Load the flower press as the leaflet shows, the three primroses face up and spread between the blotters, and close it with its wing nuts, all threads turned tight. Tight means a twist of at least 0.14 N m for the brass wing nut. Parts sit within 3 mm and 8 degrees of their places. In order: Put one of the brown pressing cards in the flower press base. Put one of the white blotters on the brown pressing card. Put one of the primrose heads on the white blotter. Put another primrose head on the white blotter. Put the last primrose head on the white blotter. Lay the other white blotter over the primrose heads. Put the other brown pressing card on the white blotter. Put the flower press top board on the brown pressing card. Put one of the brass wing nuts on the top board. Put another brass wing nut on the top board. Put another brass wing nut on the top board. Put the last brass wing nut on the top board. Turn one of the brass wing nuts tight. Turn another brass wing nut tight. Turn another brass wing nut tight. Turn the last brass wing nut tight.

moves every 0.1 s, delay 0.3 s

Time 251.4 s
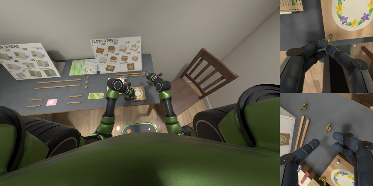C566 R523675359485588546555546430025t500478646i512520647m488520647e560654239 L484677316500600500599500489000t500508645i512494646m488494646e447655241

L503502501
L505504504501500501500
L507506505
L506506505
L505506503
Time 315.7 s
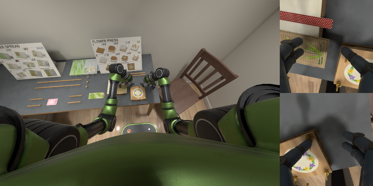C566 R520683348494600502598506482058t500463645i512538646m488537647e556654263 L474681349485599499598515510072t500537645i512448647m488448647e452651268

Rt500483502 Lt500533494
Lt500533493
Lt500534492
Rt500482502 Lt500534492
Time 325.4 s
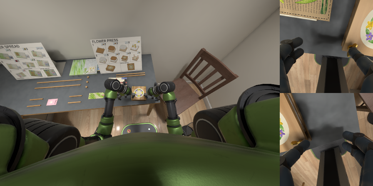C566 R527683319500600501598500481060t500461645i512538646m488537647e561654235 L476681321493600501599507509087t500552646i512448647m488448647e447655240

R489502524t500496501
R502501528t500496500 Lt500514499
R514501527t500496500
R523501519t500496500
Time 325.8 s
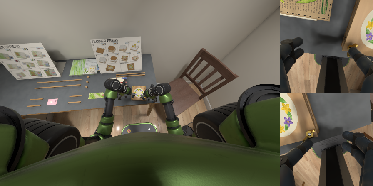C566 R520683317500600500598500482056t500465646i512538646m488537647e562654237 L476681321493600501599507510087t500553645i512448647m488448647e447655241

R527501509
R525501496
R519501486t500503500
R508501478t500504499
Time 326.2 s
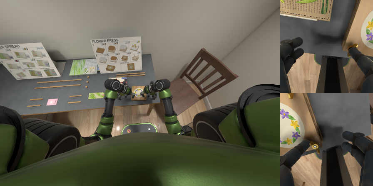C566 R522683325500600500598500482062t500459646i512538646m488537647e560655243 L476681321493600501599507510088t500553645i512448647m488448647e447655241

R497502475t500505499
R486502477t500505499
R477502484t500503500
R474502495 Lt500513500
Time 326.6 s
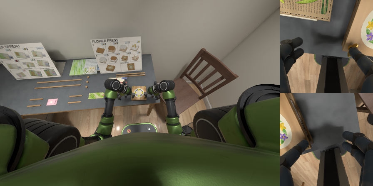C566 R528683322500600501598500481063t500457646i512538646m488537647e560654238 L476681321493600501599507509088t500553645i512448647m488448647e447655241

R475502508t500496501
R484502520t500494501
R495501527t500493501
R509501528t500494500
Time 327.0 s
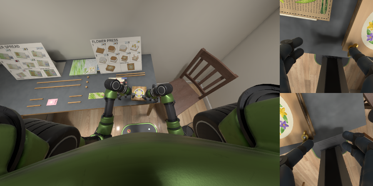C566 R523683317500600500598500481053t500467645i512538646m488537647e562653235 L475681321493600501599507509088t500553645i512448647m488448647e447655241

R519501524
R526501513 Lt500512499
R527501502
R520501490t500502500
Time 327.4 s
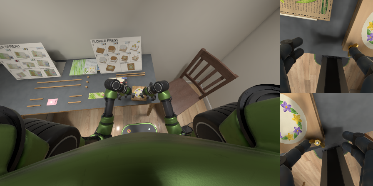C566 R520683322500600500598500482061t500460646i512538646m488537647e561654241 L476681321493600501599507509088t500554646i512448647m488448647e447655241

R512501482
R504501480t500502500
R498501483 Lt500511499
R493502489
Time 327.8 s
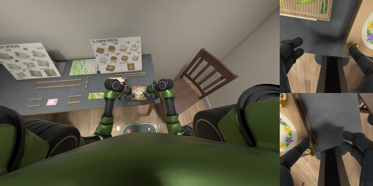C566 R527683324500600500598500482061t500459645i512538646m488537647e560654241 L476681321493600501599506509088t500554646i512448647m488448647e447655241

R489502492
R486502495 Lt500511500
R483502498t500497501
R482502501t500494501
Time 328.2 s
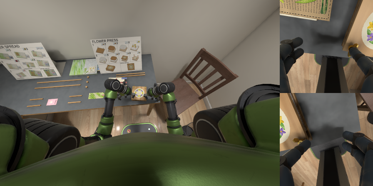C566 R527683319500600501598500481058t500462645i512538646m488537647e561653235 L476681321493600501599507509088t500554645i512448647m488448647e447655241

R482502503t500490501
R487502505t500487501
Rt500489501
R502501503t500493501
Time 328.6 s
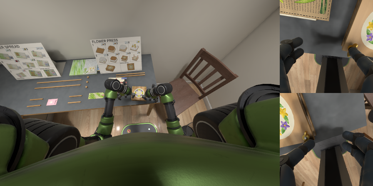C566 R523683317500600500598500481051t500469645i512538646m488537647e562653235 L475681321493600501599507509087t500553645i512448647m488448647e447655241

R508501501
R509501500t500502500
Rt500505499
Rt500507499
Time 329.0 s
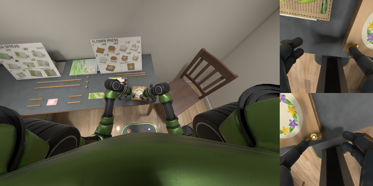C566 R520684318500600500598500482064t500456646i512538646m488537647e563654237 L476681321493600501599507509089t500554645i512448647m488448647e447655241

Rt500506499
Rt500505500 Lt500510501
Rt500503500
hold
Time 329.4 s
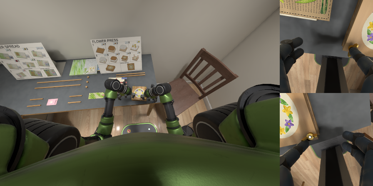C566 R522684317500600500598500482062t500459646i512538646m488537647e562653235 L476681321493600501599507509089t500554645i512448647m488448647e447655241

Lt500510500
R501501503
R502502505t500499500
hold
Lt500509499
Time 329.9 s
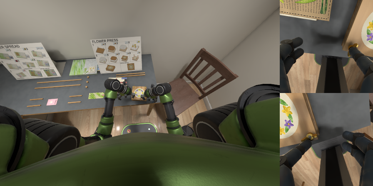C566 R522684317500600500598500482058t500463645i512538646m488537647e562653235 L476681321494600501599506509088t500554646i512448647m488448647e447655241

Rt500499500
hold
Rt500499500
hold
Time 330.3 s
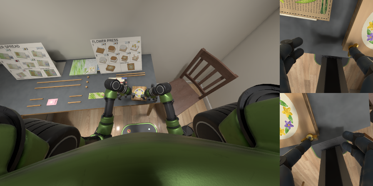C566 R522684318500600500598500482058t500462645i512538646m488537647e562654236 L476681321493600501599506510089t500554646i512448647m488448647e447655241

Lt500508500
R498501503t500499500
R494501503
R493501508
R494501514t500498501 Lt500508501
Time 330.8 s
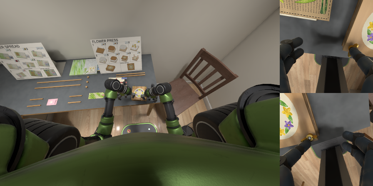C566 R522684318500600500598500482059t500462645i512538646m488537647e562654236 L476681321493600501599507510089t500554645i512448647m488448647e447655241

R499501519
R504501519
R508501515 Lt500507501
R511501511
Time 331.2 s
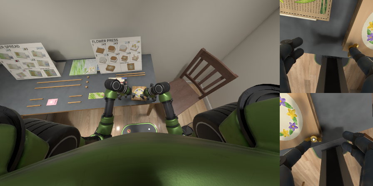C566 R520684320500600500598500482059t500461646i512538646m488537647e562654238 L476681321493600501599507510088t500554645i512448647m488448647e447655241

R512501507
R513501504t500501499
R513501503t500503499
R513501501
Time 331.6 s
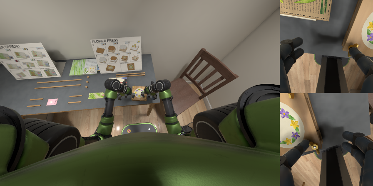C566 R522684323500600500598500482062t500459646i512538646m488537647e560654241 L476681321493600501599506509089t500554645i512448647m488448647e447655241

R511501501t500508499 Lt500506501
Rt500511499
R504501502t500514500
R501501502t500517499 Lt500505501
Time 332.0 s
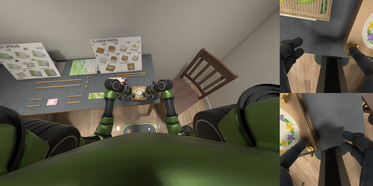C566 R525684324500600500598501482068t500452645i512538646m488537647e560654241 L476681321494600501599506509089t500554645i512448647m488448647e447655241

Rt500519499
Rt500520499 Lt500504501
R503501502t500520499
Rt500520498 Lt500503501
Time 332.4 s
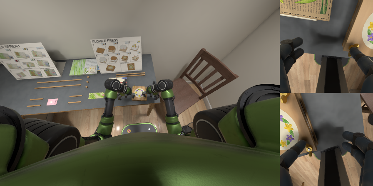C566 R525684324500600500598500482068t500453645i512538646m488537647e560654241 L476681321494600501599506509089t500555645i512448647m488448647e447655241

Rt500520498
Rt500520497
Rt500521497
Lt500502502
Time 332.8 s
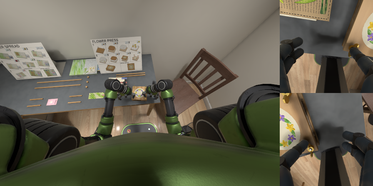C566 R525684324500600500598500482064t500457646i512538646m488537647e560654241 L476681321494600501599506509090t500555645i512448647m488448647e448655241

Rt500521497
R504501501t500521497
R500500503t500522497 Lt500501501
R496499504t500522496
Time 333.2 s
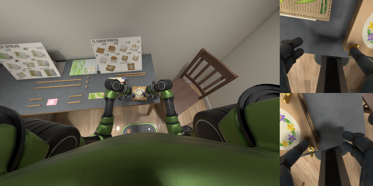C566 R525684324499600500598501482062t500458646i512538646m488537647e560654241 L476681321494600501599506509089t500555645i512448647m488448647e448655241

R496495504
R499490504 Lt500501501
R501484502t500515497
R503482499t500512497 Lt500501502
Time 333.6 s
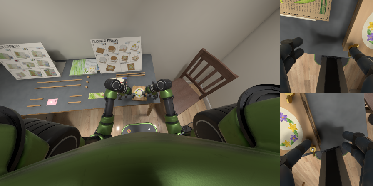C566 R523684325500600500598500482057t500463646i512538646m488537647e560654242 L476681321494600501599506509089t500554645i512448647m488448647e447655241

R508486494t500504499
R512492490t500492502
R516498486t500485503
R516501486t500486502
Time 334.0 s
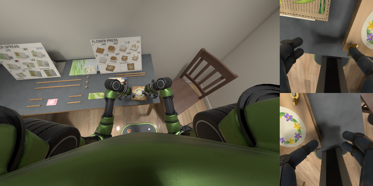C566 R523679325500600500598500482043t500477643i512538646m488537647e559655244 L476681321494600501599506509088t500553645i512448647m488448647e447655241

R512501490t500491501
hold
hold
hold
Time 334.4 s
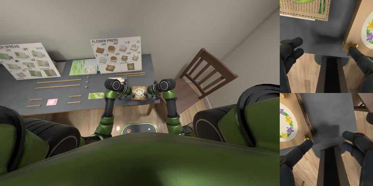C566 R527678321500600500598500482057t500464645i512538646m488537647e560654240 L476681321494600501599506509088t500553646i512448647m488448647e447655241

hold
hold
hold
R499501501 Lt500501501
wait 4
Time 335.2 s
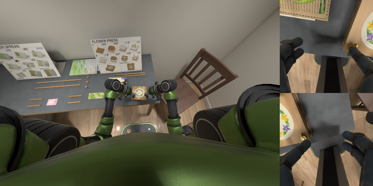C566 R528678320500600500598500482059t500461646i512538646m488537647e560654238 L476681321494600501599506509088t500553646i512448647m488448647e447655241

R501506500
R502511498
R502516498
R501517498 Lt500501502
R498514495
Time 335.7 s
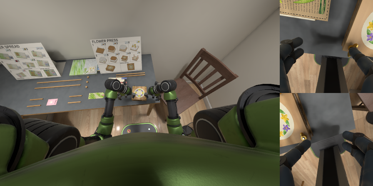C566 R528678319500600500598500482059t500461646i512538646m488537647e560654238 L476681321493600501599506509088t500553645i512448647m488448647e447655241

R494510491
R491506492
R488503496
R487502501
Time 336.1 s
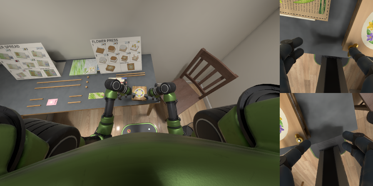C566 R528683318500600500598500482059t500461646i512538646m488537647e560653235 L476681321494600501599506509088t500553645i512448647m488448647e447655241

R486502503
R485502504t500494500 Lt500501502
R484502504t500490501
Rt500485502
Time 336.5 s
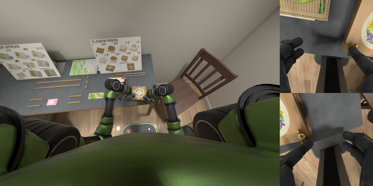C566 R525684316500600500598500481053t500467645i512538646m488537647e561653233 L476681321493600501599506509088t500553646i512448647m488448647e446655241

R490501503t500480502
R496501502t500475502 Lt500503501
R501501501t500471502 Lt500504501
R502501501t500468502
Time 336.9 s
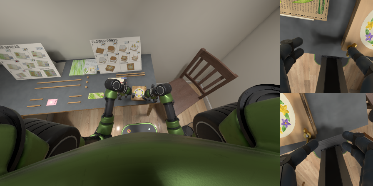C566 R522684317500600500598500481044t500477643i512538646m488537647e561653235 L475681321493600501599507510086t500551646i512448647m488448647e446655241

Rt500468501 Lt500505501
Rt500468500
Rt500469499
Rt500468498 Lt500505501
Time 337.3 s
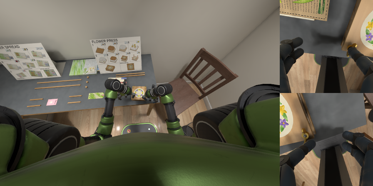C566 R523683316500600500598500481051t500470645i512538646m488537647e561653234 L476681321493600501599507510086t500552646i512448647m488448647e446655241

Rt500468498
R494502503t500467498 Lt500506501
R501500502t500466497
R507498501t500466497
R507495501t500466496 Lt500507501
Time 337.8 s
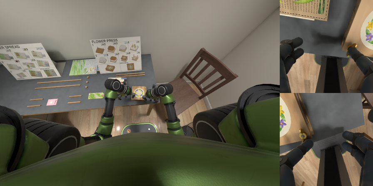C566 R524683316500600500598500481054t500466645i512538646m488537647e561653234 L475681321493600501599507510086t500552646i512448647m488448647e446655241

R503490502t500471496
R499484503t500476496 L497514498
R496481504t500481497 L497508498
R493484508t500484498 L498502499
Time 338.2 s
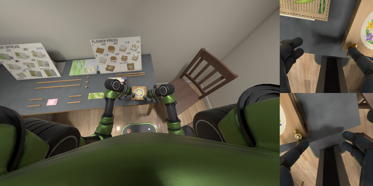C566 R527683315500600500598500481065t500455646i512538646m488537647e561653232 L475681321493600501599507510087t500552646i512448647m488448647e446655241

R492490512t500499500 L498496499t500505500
R492496513t500520502 L499488499
R493499512t500523502 L499482500t500502500
R495499508t500517501 L495483503t500498500
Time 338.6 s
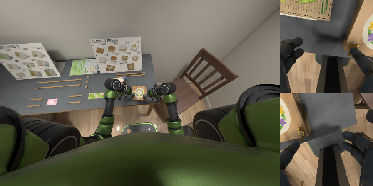C566 R527678316500600500598500482084t500437644i512538646m488537647e561653234 L475680321491600500599509510090t500555646i512448647m488448647e447655241

L489489505t500496500
L489496505t500495500
hold
hold
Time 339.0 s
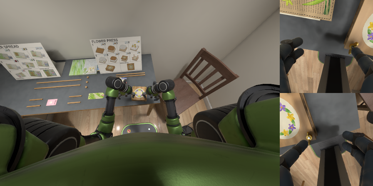C566 R524677319500600500598500482063t500457646i512538646m488537647e560654238 L475676320486599499599514510093t500558646i512448647m488448647e447655243

hold
hold
hold
hold
